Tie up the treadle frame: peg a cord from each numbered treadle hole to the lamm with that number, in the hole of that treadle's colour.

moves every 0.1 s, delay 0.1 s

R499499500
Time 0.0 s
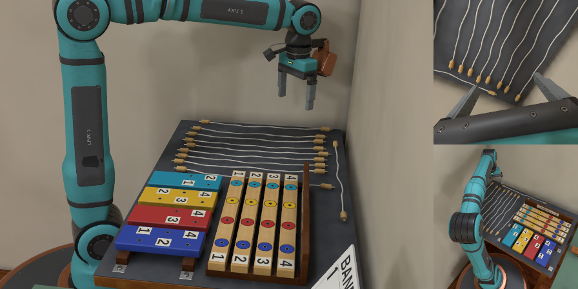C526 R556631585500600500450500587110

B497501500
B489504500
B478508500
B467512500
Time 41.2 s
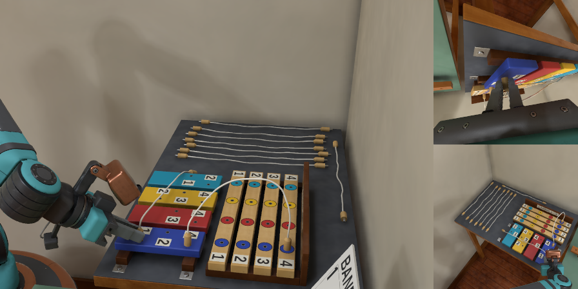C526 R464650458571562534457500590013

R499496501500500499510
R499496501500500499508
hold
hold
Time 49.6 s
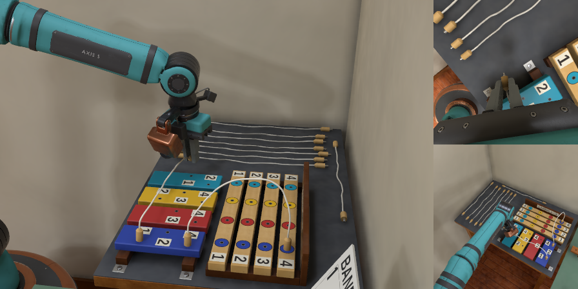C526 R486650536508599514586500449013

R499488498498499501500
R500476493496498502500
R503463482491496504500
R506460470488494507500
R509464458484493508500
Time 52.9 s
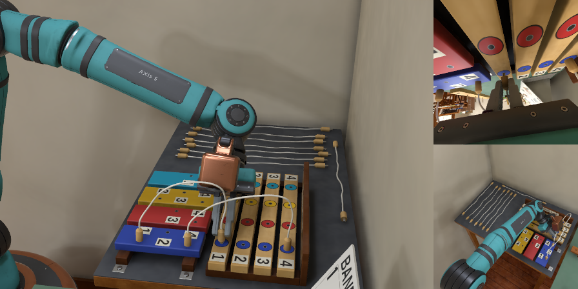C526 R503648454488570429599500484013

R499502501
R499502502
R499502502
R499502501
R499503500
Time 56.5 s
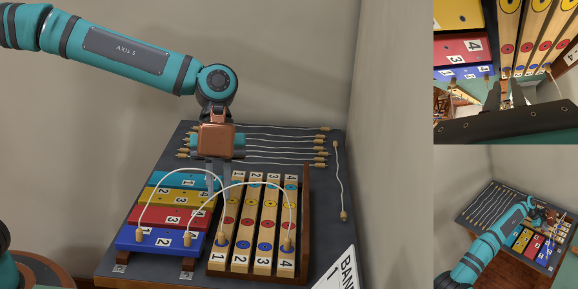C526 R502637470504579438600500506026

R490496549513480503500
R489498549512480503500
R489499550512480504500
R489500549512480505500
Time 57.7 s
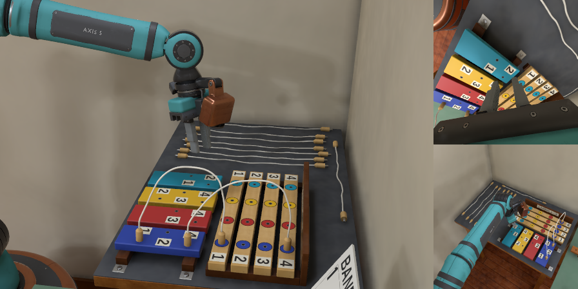C526 R491635525514598487567500574027

R489501549508480511500
R489502549507480511500
R489503548507480511500
R489505548506481512500
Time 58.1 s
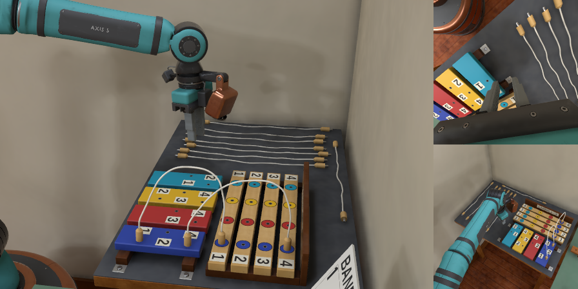C526 R488636543503600498547500589027

R490511546505481512500
R491516542504482512500
R492521532503484510500
R494522521502488508500
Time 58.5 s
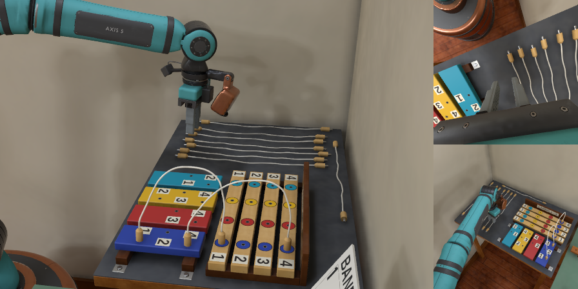C526 R485639557491600502527500596027

R496516510501493505500
hold
hold
hold
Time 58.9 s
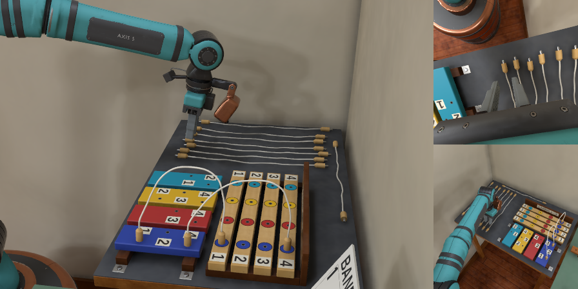C526 R484645563483598503516500599027

R496507501
R492516502
R489525502
R488527502500499500500
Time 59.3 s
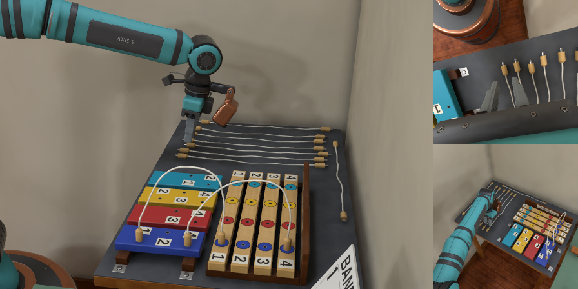C526 R483649563483598503516500599027

R490527501
R492524501
R495518501
R497513500
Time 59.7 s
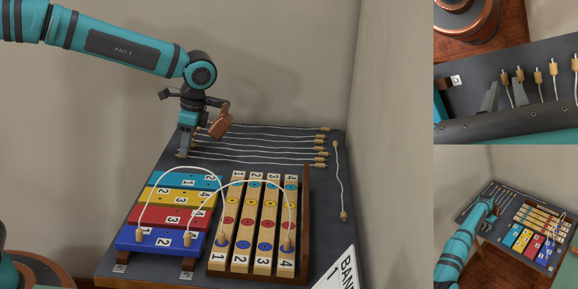C526 R479658563482598503515500599027

R499506500
hold
hold
R499499500500500499473
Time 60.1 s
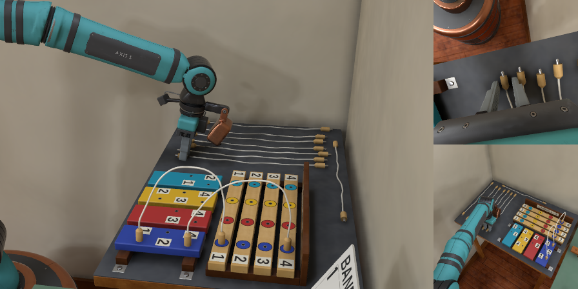C526 R479661563482598503515500599027

hold
hold
hold
R499497500
R499490500
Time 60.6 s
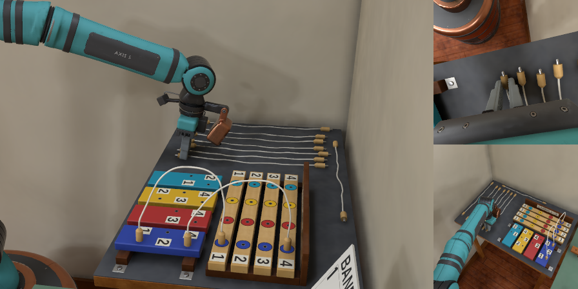C526 R479661563483599503515500599013

R499481500
R499474500
R499472500
R499479500
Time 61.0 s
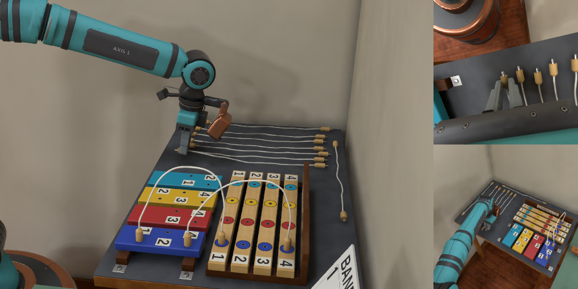C526 R479656563483599503515500599013

hold
hold
hold
R495488498500501499500
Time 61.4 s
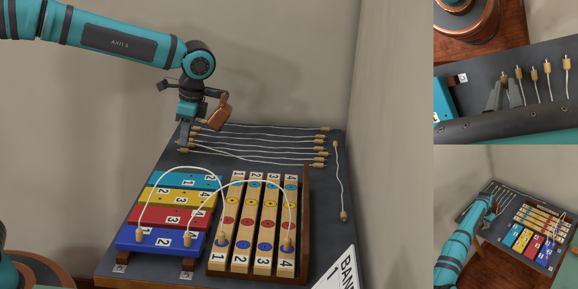C526 R479651563483599503515500599013

R490477495500502497500
R478466489499504494500
R466464483498505492500
R458464479498506490500
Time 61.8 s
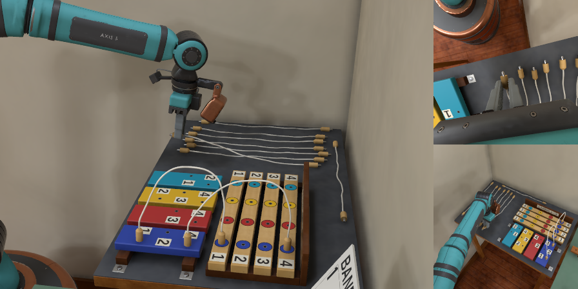C526 R475643561488599503519500598013

R455464477498507490500
R454465477497507490500
R454465476497507490500
R454465476497507490500
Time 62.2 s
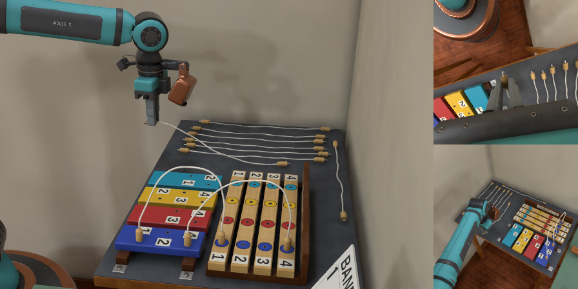C526 R457629552502600500528500596013

R454465476497507490500
R454464476496506490500
R454464476496507490500
R454464475496507491500
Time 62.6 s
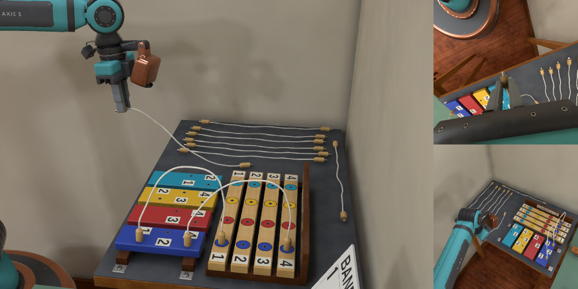C526 R443618544513599496535500594013

R455466473495507490500
R463470466494508489500
R475477457493510487500
R498492450493510487500
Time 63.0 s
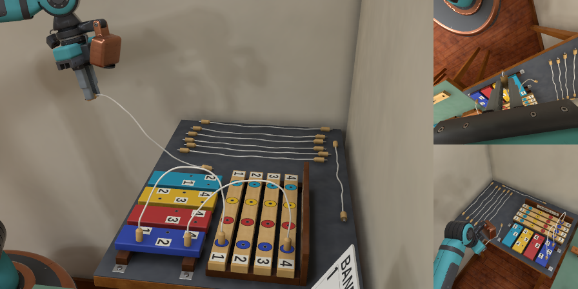C526 R428607534525596488544500590013

R519507448493509488500
R534517449493508489500
R539521450493508490500
R540522451493508490500
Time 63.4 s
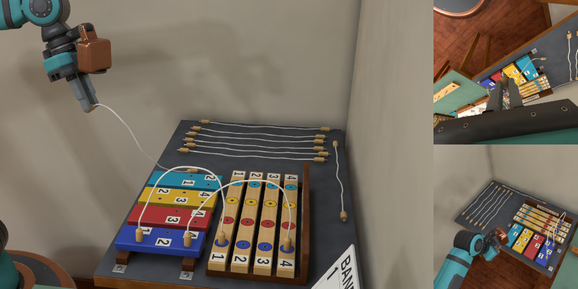C526 R435610514538589476554500584013

R541522452493508490500
R541522452493507491500
R541522452492507491500
R540522452492507491500
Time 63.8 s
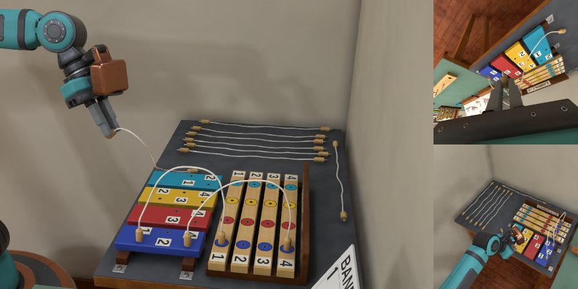C526 R448617499544583467561500579013

R540523452492507491500
R540522452492507491500
R540522452492507491500
R539523453492507492500
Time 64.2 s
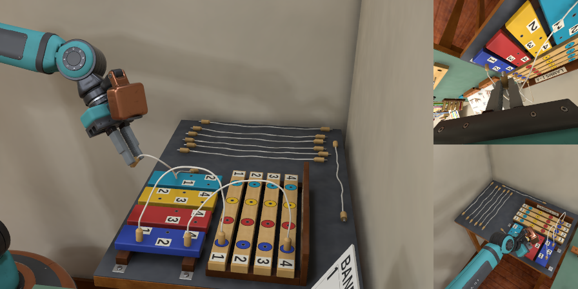C526 R464625480549574454569500573013

R538526454492507492500
R534531459493507493500
R528535466494506494500
R519535477495504495500
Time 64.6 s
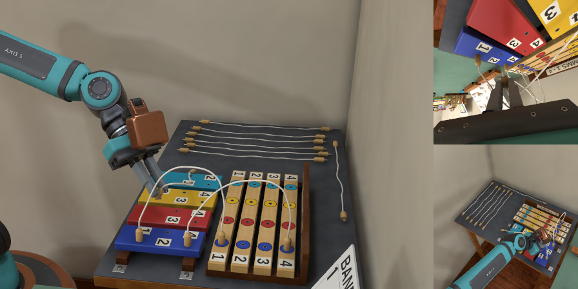C526 R476636465551565443574500567013

R511530487
R505519495498501498500
hold
hold
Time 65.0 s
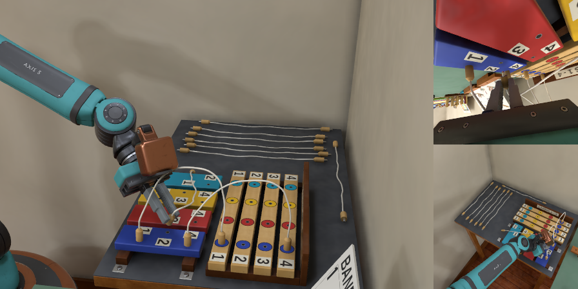C526 R479644461552561440576500565013

R499499500
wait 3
R498503501
R498507501
R498510501
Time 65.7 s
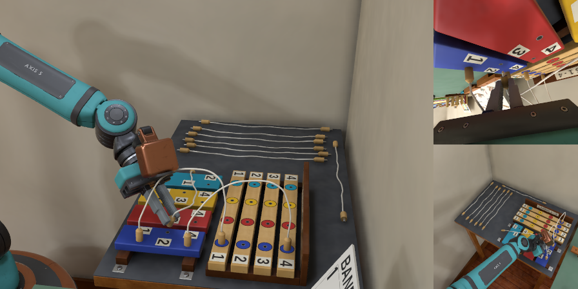C526 R479644461551562440576500565013

R498509500
R499507500
R500504499
R499503500
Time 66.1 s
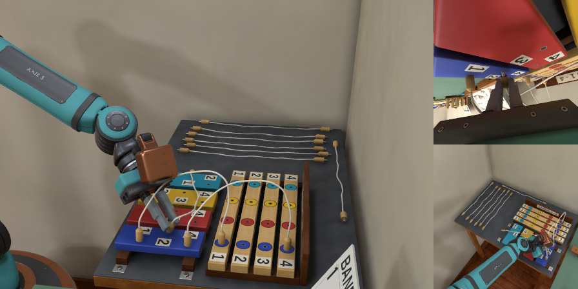C526 R479648461551561440576500565013

R498503501
R498503502
R497502502
R496502504
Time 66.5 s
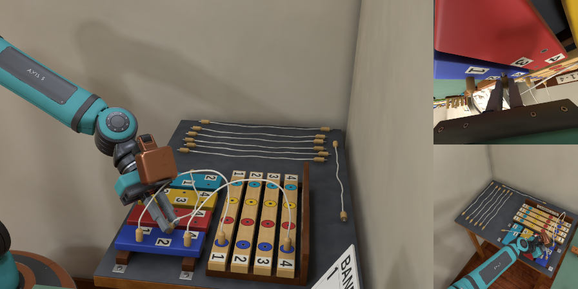C526 R479649462552561440576500565013

R495501505
R494501506
R494501506
R494501506
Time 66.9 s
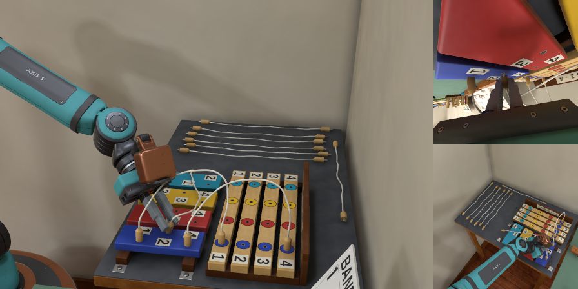C526 R478648463552560440576500565013

R494501506
R496500504
R498500502
hold
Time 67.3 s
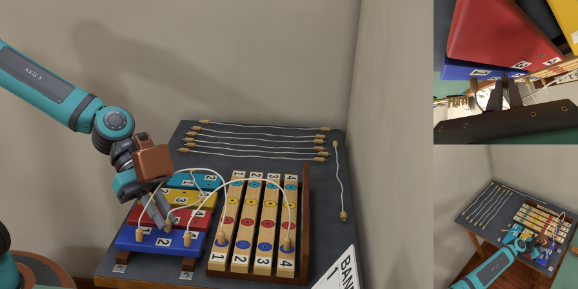C526 R477648464552561440576500565013

hold
hold
R500500499
hold
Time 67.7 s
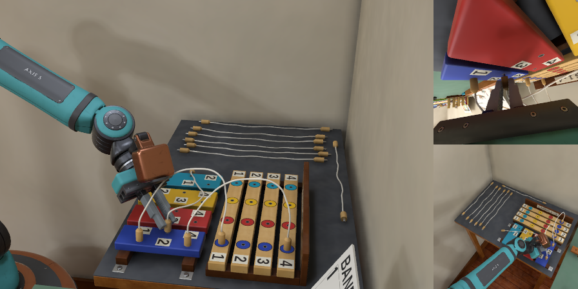C526 R477648464552561440576500565013

hold
R499500499
R498500500
R498500501
R499500502
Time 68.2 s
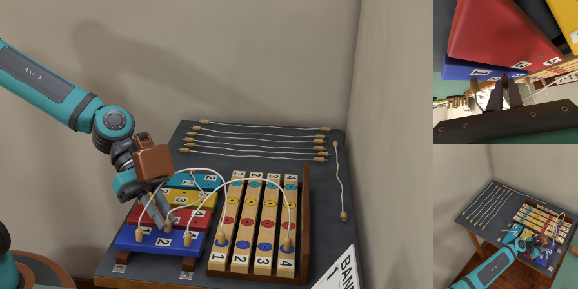C526 R477648464552561440576500565013

R500500502
R500500501
R501500499
R500500499
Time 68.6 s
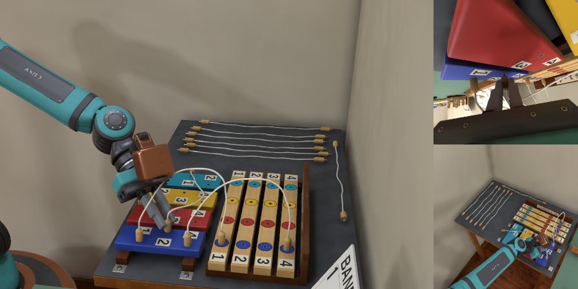C526 R477649464551561440576500565013

R499500500
R499500500500500500500
hold
hold
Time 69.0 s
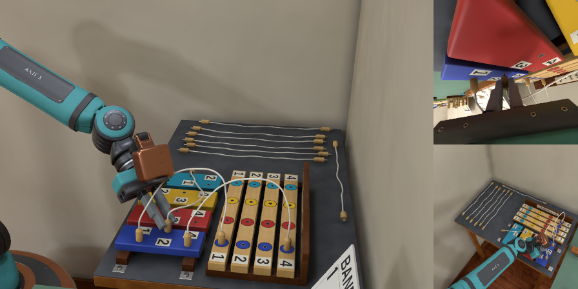C526 R477649464551561440576500565013

R499503500
R499507500
R499510500
R499512500
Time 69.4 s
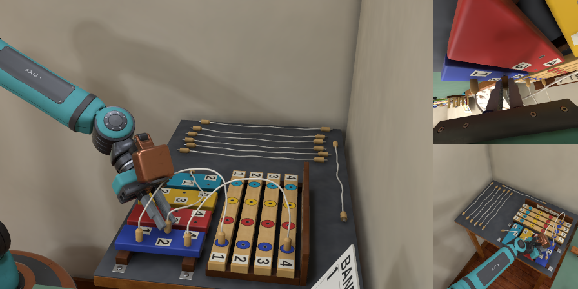C526 R477649464552561440576500565013

hold
hold
R500508499
hold
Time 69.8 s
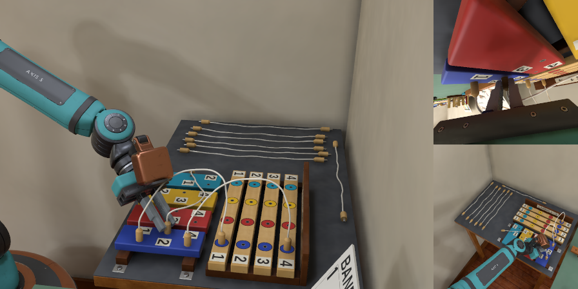C526 R477650464552560439576500565013

hold
R500503499
R499498500
R499497500
hold
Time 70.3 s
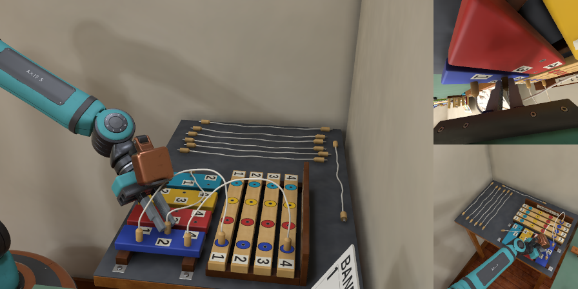C526 R477650464551561440576500565013

hold
hold
R499497500500500499510
R499497500500500499508
